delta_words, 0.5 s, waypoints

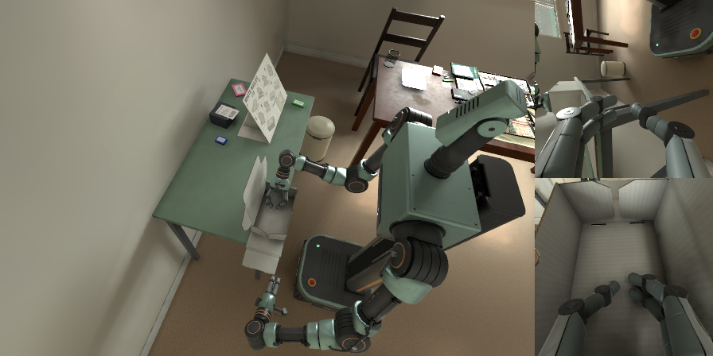R 85 1081 532, -18 78 -59, -96 -2 27, 11, tips 0 -14 146, 12 14 146, -12 13 147. L 84 1139 204, 31 50 81, -18 87 -47, 18, tips 0 19 145, 12 -17 146, -12 -17 146. Base. Camera 1906, 4 84 53, 100 -5 0

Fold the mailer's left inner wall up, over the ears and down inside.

R right 1 down 9 away 1 tipright 1 open 8t500500500i500499500m500516505 L left 1 up 50 away 24 tipaway 0 open 2t500500500i500500500m500496501 B501500500
